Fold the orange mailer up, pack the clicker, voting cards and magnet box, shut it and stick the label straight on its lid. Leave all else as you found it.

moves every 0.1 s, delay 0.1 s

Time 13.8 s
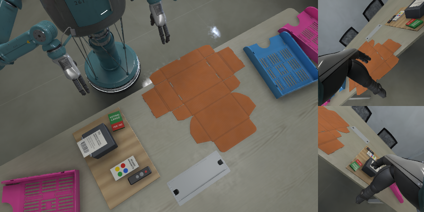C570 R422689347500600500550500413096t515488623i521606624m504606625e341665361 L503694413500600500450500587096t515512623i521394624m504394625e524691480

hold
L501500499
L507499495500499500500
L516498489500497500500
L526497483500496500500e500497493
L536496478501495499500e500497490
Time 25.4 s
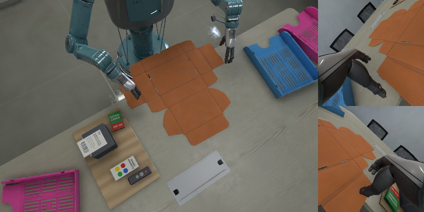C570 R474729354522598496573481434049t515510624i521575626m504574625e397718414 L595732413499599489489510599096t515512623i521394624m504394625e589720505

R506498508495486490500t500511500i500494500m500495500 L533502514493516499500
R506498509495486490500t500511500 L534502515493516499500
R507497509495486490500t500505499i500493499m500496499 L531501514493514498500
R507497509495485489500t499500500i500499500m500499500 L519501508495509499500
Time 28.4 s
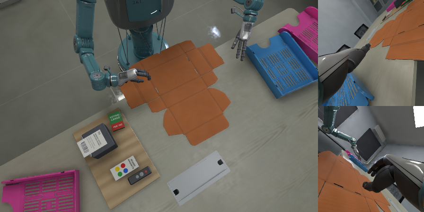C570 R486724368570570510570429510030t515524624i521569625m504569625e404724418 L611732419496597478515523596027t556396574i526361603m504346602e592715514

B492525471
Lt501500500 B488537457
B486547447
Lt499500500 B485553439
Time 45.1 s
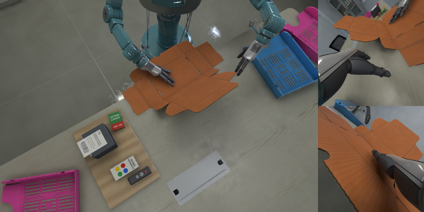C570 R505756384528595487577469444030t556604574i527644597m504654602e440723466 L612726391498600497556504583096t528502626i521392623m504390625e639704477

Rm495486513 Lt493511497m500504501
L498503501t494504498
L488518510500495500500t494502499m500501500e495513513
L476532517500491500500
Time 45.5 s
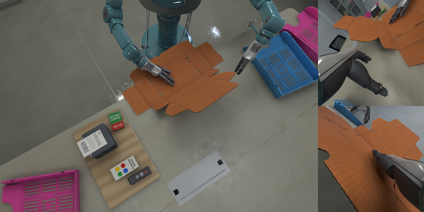C570 R505756384528595487577469444030t556604574i527644597m504654602e440722466 L610729393498600497554504584096t517512623i521396625m504394626e639706479

L467531510500491500500
L462520498500495500500
L463508496500501500500
L467500503500507500500
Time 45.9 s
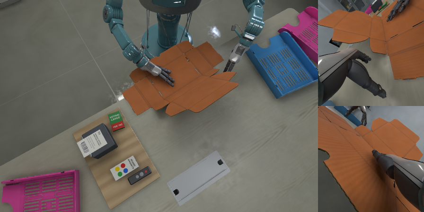C570 R505756384528595487577469444030t556604574i527644597m504654602e440722466 L595738395499600497548504588096t515513623i521396625m504394625e633714480

L474494517500513500500
L476491526501518500500
L470491521501519500500
Rm496486513 L463491508501518500500
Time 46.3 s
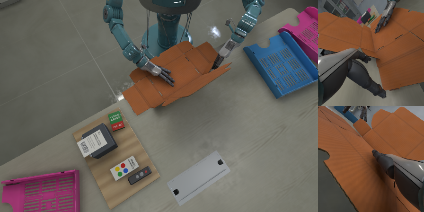C570 R505756384528595486577469444030t556604574i527644597m504653602e440722466 L583735403498600497567503575096t515513623i521396625m504394625e633713479

L457494491500514501500i501497499
L455500478500509501500e468511462
L461511467i500498499
L472519462500502500500i499500500
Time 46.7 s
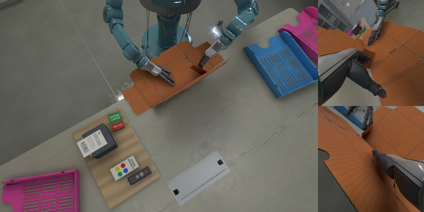C570 R505756384528595486577469444030t556604574i527644597m504654602e440723466 L565735396497600498577503564096t515513623i522394624m504395626e622716464

L486515474m500497499
Rm496485514 L496506490
hold
hold
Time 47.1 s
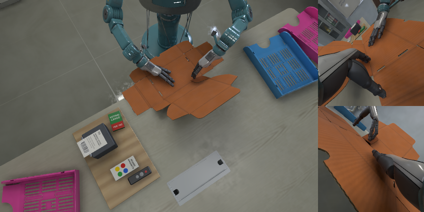C570 R505756384528595486577469444030t556604574i527644597m504653602e440723466 L561738389497600498577504563096t515513623i521394624m505393625e617717460

Lm499499500
hold
L500501499m499500501
L499500501
L492497509
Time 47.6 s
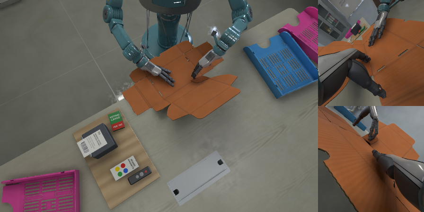C570 R505756384528595487577469444030t556604574i527644597m504653602e440723466 L561738389497600497577504563096t515513623i521394624m504393625e617717460

L484494518501501500500
L480492523500503500500m500501500
R497505501505500504500 L481489522
R494487501504494504500 L484474513
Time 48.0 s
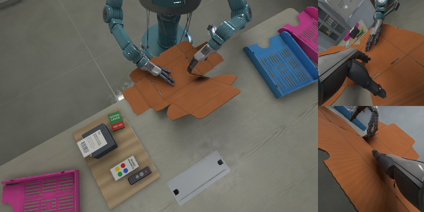C570 R505756384528595487577470444030t556604574i527644597m504653602e439722465 L554734398497600497579504561096t515513623i521394624m504394626e616718462

R489470504503489502500 L487459503501501500500
R482467519499493497500m499489510 L486456500501502500500
R478473536494500492500m502504497 L482462501501504500500
R476480546492503490500m503510491 L472476503500510500500
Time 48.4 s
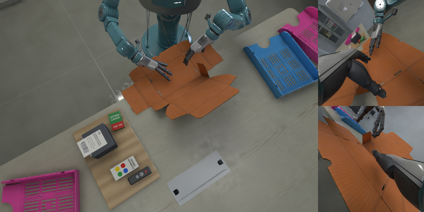C570 R498744392533593486580465452023t556604574i527644597m501640615e430722470 L547717399497600498581503559096t515513623i521394624m504394626e611713451

R475481547492504489500m503510491 L463489503500515499500
R475482547492504489500m502508492 L459496503500517499500
R475482547491504489500m501505494 L458497503500518499500
R476481547491503489500 L457498504501518499500
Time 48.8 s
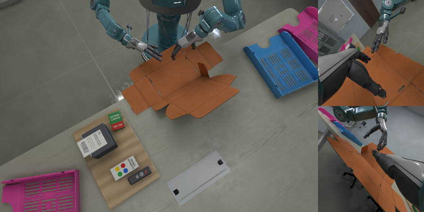C570 R487736412546584472571446454029t556604574i527644597m504652604e415724496 L530714400498600499593502538096t515513623i521394624m504394626e600709441

R476481547491503489500 L457498504501518500500
R475482547491504488500e487487568 L457498504500518500500
R475482547492504488500e501489570 L458498504500517500500
R476482546492504489500 L458498505500517499500e473479486
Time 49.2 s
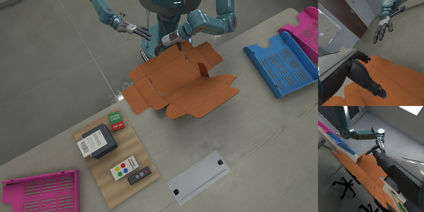C570 R477727431557571459557430458029t556604574i527644597m504653602e409719525 L512713402499600500599501512096t515513623i521394624m504394626e585704435

R476482546491504489500 L460498504500516499500e479473485
R476482546490504489500 L476499502500510500500e487482490
R477483543491504490500
R486489528495502494500 L500500500
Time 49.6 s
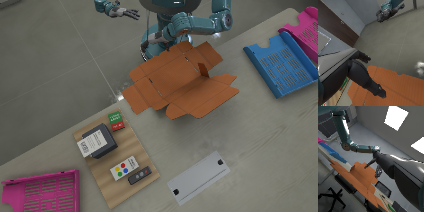C570 R467719450564555447543417465029t556604574i527644597m504653602e424717551 L501712403500600500600500496096t515513623i521394624m504394626e579697431

hold
R499500501500500499500
hold
hold
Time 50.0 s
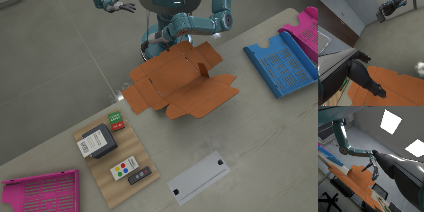C570 R466718452565553446541415466029t556604574i527644597m504653602e427716554 L501712403500600500600500496096t515513623i521394624m504394626e579697431

hold
hold
Rt503498501i500498502m500500501
Rt519481512i498490511m500494507
Rt521453530i496479519m500479517
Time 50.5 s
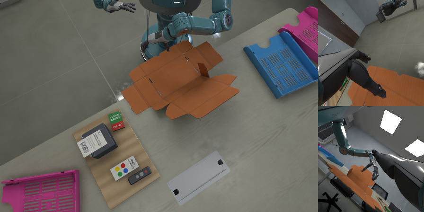C570 R466718452565553446541415466032t562599577i526641601m504652604e427716554 L501712403500600500600500496096t515513623i521394624m504394626e579697431

Rt499425544i495471521m500469519
Rt456411539i496473517m500463515
Rt446430521i498483509m500474507
Rt458463505
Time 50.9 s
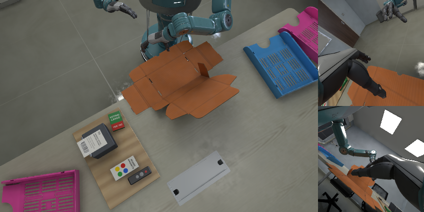C570 R466718452565553446541415466088t538506626i521609623m504611625e427716554 L501712403500600500600500496096t515513623i521394624m504394626e579697431

Rt482481497
Rt489491497
Rt494495498
B501498502
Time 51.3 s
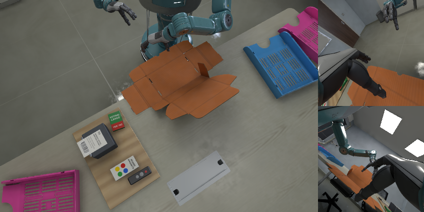C570 R466718452565553446541415466096t516488623i521606624m504607625e427716554 L501712403500600500600500496096t515513623i521394624m504394626e579697431

B502494510
B504487521
B507479534
B511472545
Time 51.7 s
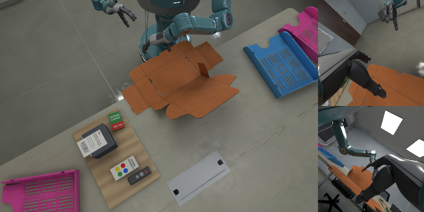C570 R465718448569553450543415469096t516488623i521606624m504607625e420716547 L503712401500600500600500503096t515513623i521394624m504394626e579697433

B513466555
B515462562
B516458568
B517456572
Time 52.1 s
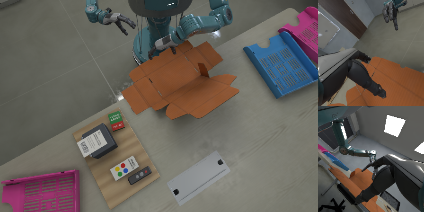C570 R465718433577553464548415478096t516488623i521606624m504607625e402716522 L511712394500600500598500521096t515513623i521394624m504394626e580697440

B518455574
B518456573
B517457570
B516460566
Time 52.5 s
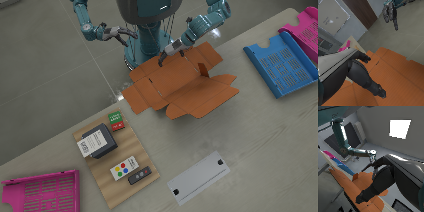C570 R468718416583553483552415489096t515488623i521606624m504607625e387716488 L522712388500600500590500543096t515513623i521394624m504394626e579697449

B514465559
B512470550
B509476539
B506483528
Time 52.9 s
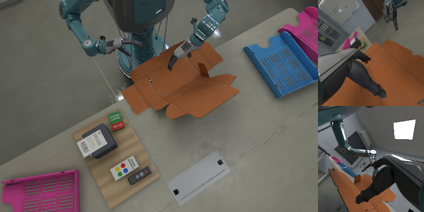C570 R473718404585553496553415498096t515488623i521606624m504607625e381716462 L531712385500600500582500557096t515513623i521394624m504394626e577697454

B503490516
hold
hold
hold
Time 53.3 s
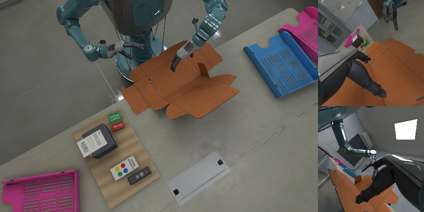C570 R474718402585553499553415499096t515488623i521606624m504607625e381716458 L532712385500600500581500559096t515513623i521394624m504394626e576697455

hold
hold
hold
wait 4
R507520510t500510502i500491502m500495500 L501519501
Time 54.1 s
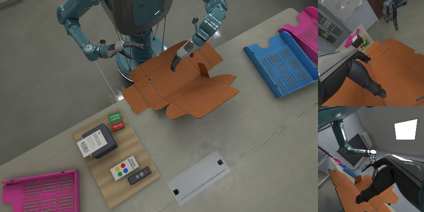C570 R474718402585553498553415499096t515488623i521606624m504607625e381716458 L532712385500600500581500559096t515513623i521394624m504394626e576697455

R514540519t500516501i500486501m500489500 L501539502
R520545520500499500500t500516501i500486501m500488500 L502547502
R522540517t500512500i500490500m500488500 L501546502
R526531509i500496500m500488500e517514499 L501544502
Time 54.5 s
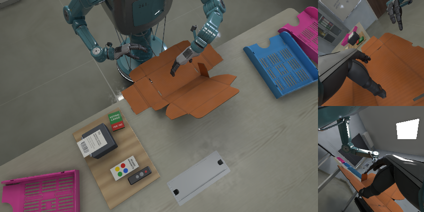C570 R482735410585553499553415500071t516505624i521590626m504594625e389721465 L533730386500600500581500559096t515513623i521394624m504394626e575706461

R531521502i500496500m500495500e516515490 L502539502
R533510495i500496500m500495500 L501530501
R530499492t500506500i500497500m500499500 L500520500
R519484492t499501500i500499500m500498500 L500511500
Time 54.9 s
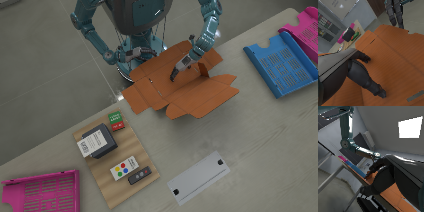C570 R496740409585553499553415500061t516510624i521585626m505586625e396728459 L533742386499600499581502559096t515513623i521394624m504395625e574711465

R509472492t500504500i500498500m500498500
R507467488t499499500i500499500 Lm500499501
R511468483 Lm500498501
R515474477t497503500i500501500 Lt500499500
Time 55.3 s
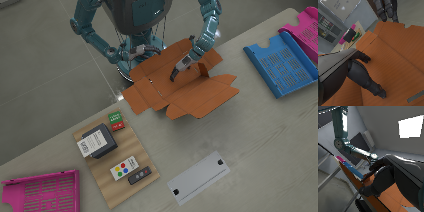C570 R500728405585553499553415499064t518505624i521584626m505584625e395729450 L533742386498600498580503559096t515513623i521394624m504395625e574711465

R518482472t496505500
R520492469t495506500 L500509501503500498500m501498501
R520501468t494507500
R519512471t493506500 Lt501499500
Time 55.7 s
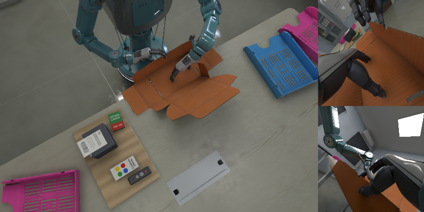C570 R507724394585553500553415499061t519508624i521584626m505584625e401732436 L533742386499600497580503560096t515512623i521394624m503394625e574711465

R516519475t492505500 L499509502
R510515484t493502500 L499509502
Rt494501500 Lm502499501
Rt492498500 Lt502499500
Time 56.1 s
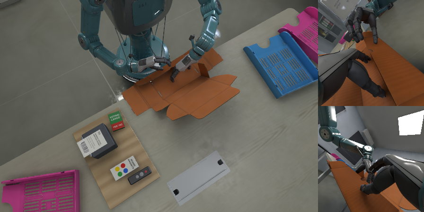C570 R511729388584554500554416499055t518514624i521584626m505584625e407734432 L533742386499600497580503560096t514512622i521394624m503393625e574711465

Rt491496500 Lt502498500
Lt503497501
R501502498t490495500 Lt503496501m503500502
R493493510t490494499
R483484524t490493499
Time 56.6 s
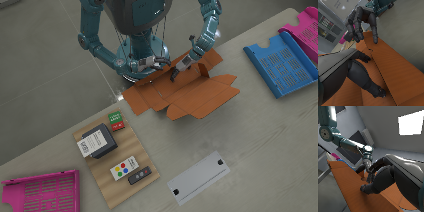C570 R510727390584554499554416499056t513513625i521584626m505584625e405734434 L534742386499600497580503560096t516511622i521394624m504393625e574711465

R475490534t494493499
R472502535500499500500t498496500
R470505520499496505500t504500500 Lm502501501
R469502502498493511500t507502501e467478486
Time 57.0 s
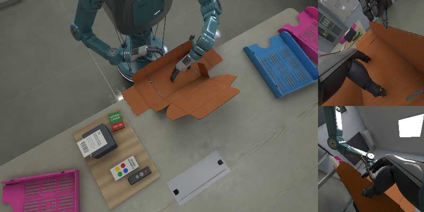C570 R498726402583556500556417501063t509507624i521584626m505584625e393728445 L534742386499600497580503560096t516510623i521394624m504392626e574711465

R467499491498491514500
R467498488498491515500
R468497487498491515500 Lm502502500
R468498487498491515500t501501500 Lt500497500
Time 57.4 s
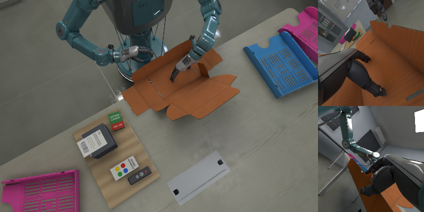C570 R484725398568573508572431512061t514509625i521584626m505584625e380717433 L534742385499600497580503560096t516510622i521394624m504393625e574711465

R468498487498491515500
R468498487498491515500 Lt500497501
R469499487498491515500 Lm502503502
R472502488498491515500
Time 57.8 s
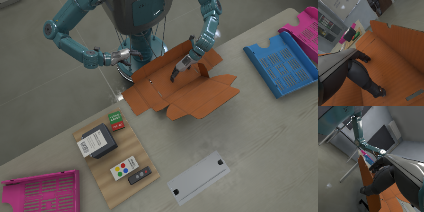C570 R469725393549586513583449525060t515509625i521584626m505584625e373705423 L533742385499600498580502560096t516511622i521394624m504393625e574711465

R478508488496490515500
R484514489495490514500 Lm502503502
R488519490494490514500e499477474
R491522490494490514500
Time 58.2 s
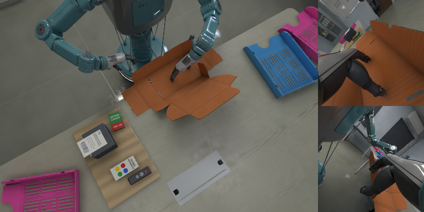C570 R460731389528595512586470540060t515509625i521584626m505584625e372696413 L533742385499600497580503560096t516511623i521394624m504393625e574711465

R492523490494490513500
R492521491494490512500 Lm502504501
R494513494496494508500
hold
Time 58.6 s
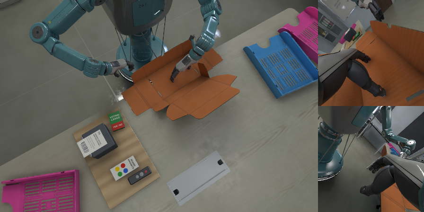C570 R457739385510599507584488553060t515509625i521584626m505584625e374689403 L533742385499600498580502560096t516511623i521394624m504393625e574711465

hold
Lt500497500
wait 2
Lm502505502
hold
Lt499497501
hold
R501501498
R505501485500499500500
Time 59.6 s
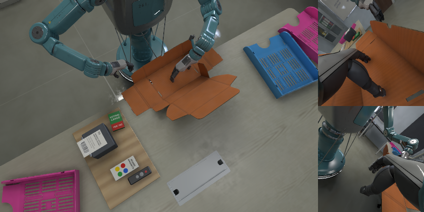C570 R456739385510599506584488553060t515509625i521584626m505584625e374689403 L533742385499600498580502560096t516511622i521394624m504393625e574711465

R510500469e521522485
R516499461500499500500e531530481 Lm502505502
R524497460
R533494463
